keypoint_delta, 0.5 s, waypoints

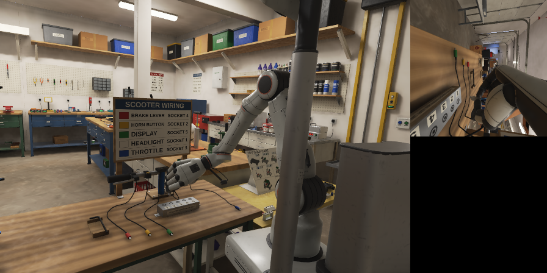R -144 415 1011, -71 65 27, -45 -13 -88, 0, tips 24 49 155, 26 76 157, 10 64 89, -15 61 79, -31 60 72. Camera 522, 1 16 99, 100 -5 0

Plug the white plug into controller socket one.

R489540512463451500471454506t501506498i501494497m500499500r500500500l501500500
